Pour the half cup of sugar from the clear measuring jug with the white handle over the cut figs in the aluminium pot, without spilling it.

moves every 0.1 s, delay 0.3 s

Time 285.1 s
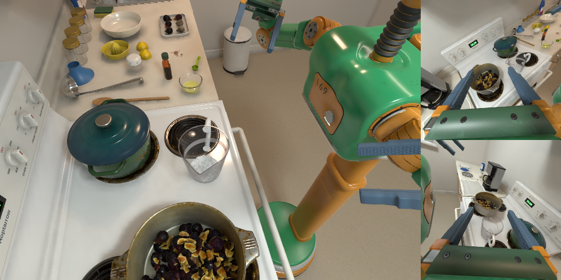C554 R523589384471531409405477522080e548619448 L547578294414543526538521590080e617599270

hold
L496500498
L489499494500500499500
L476500493500499497500
L462503494500498496500
L456507504500498496500
L457512519500498495500
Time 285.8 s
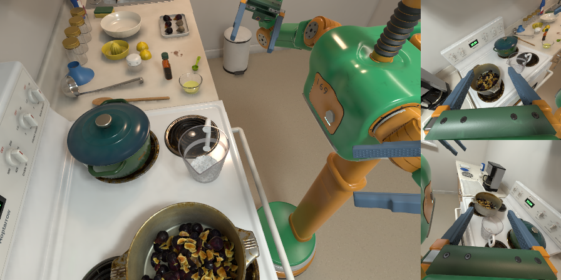C554 R523588384471531409405477522080e548619448 L542578292415545526538520590080e614596268

L461513532500498496500
L466512539501499497492
L471511543501499497500e439486497
R502500501 L473511545501499498492e438483507
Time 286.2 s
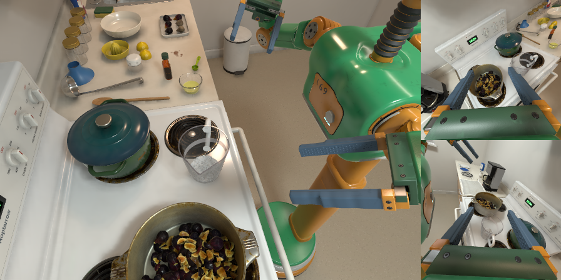C554 R522589384471531410405477522080e548619448 L523583300418552524537517591080e597589262

L476513546500499498500e442483514
L479516547501500498494
L482519547501500498500
L486523547501500498494
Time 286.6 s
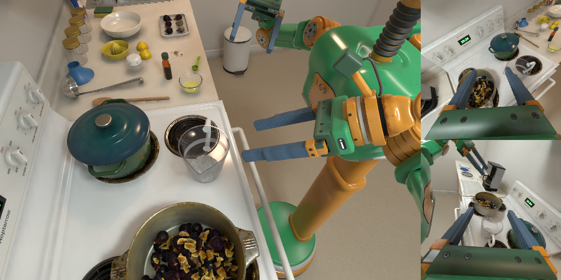C554 R522589384471531410405478522080e548619448 L511588320420556522536515592066e570582265

L491527545501500498500
L495532543501500498494
L499535541501500498500
L502538538501499498495
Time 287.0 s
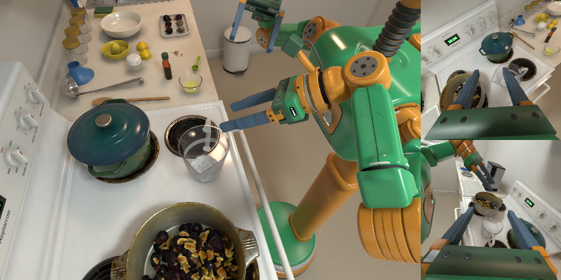C554 R522589385471531410405478522080e548619448 L505599341422559521536514592054e550578279

L504541536501500498500
L506543534501500497497
L507544532501500497500
L507545530501500497500
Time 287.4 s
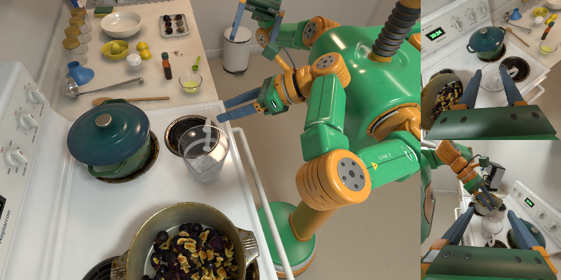C554 R522589385471531409405478522080e548619448 L505615358424561521535513593043e538582296

L505546528501499497500
L503545526500499497500
L501537520500500497500
L501526513e500511511
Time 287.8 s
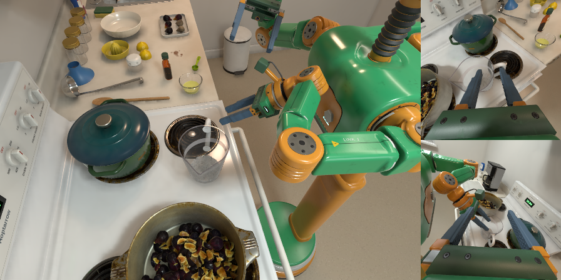C554 R522589385471531409405478522080e548619448 L507635372426564520535511593040e533593312

L501514507
L501505502501500499500
hold
hold
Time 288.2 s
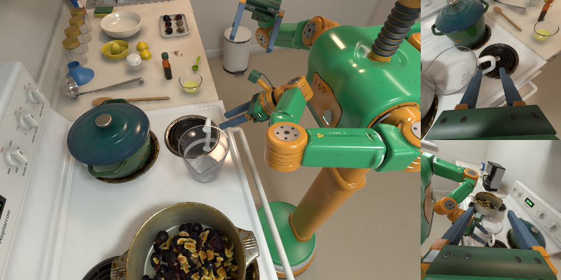C554 R522589385471531409405478522080e548619448 L507647379427565519535511593040e533599319

hold
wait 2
L502499498
hold
hold
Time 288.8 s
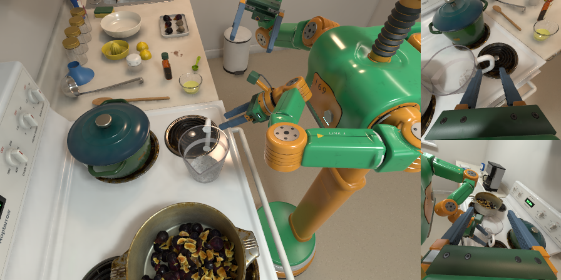C554 R522589385471531409405478522080e548619448 L507647379427566520535510593040e533599319

L501501499
L496505502501501502500
L490511505501502504500
L482519507502502505500
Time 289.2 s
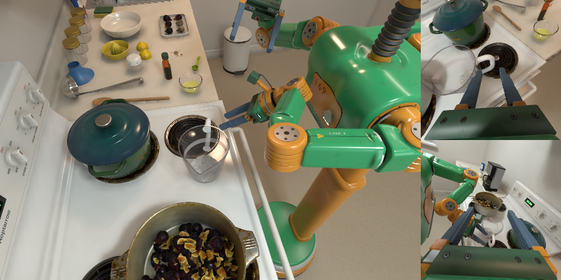C554 R522589385471531409405478522080e548619448 L507647379427566520535510593040e533599319

L476523508502502505500
L478520507502501504500
L483515505
L488511503
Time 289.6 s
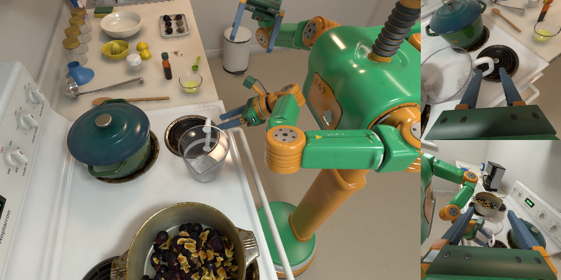C554 R523589385471531409405478522080e548619448 L501654382424561523536510593040e534604320

L492507502
L496503501
hold
hold
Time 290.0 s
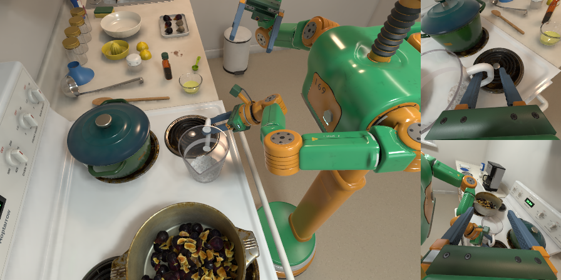C554 R522589385471531409405478522080e548619448 L493660384423559524537510592040e535607321

L501500499500500500460
hold
hold
hold
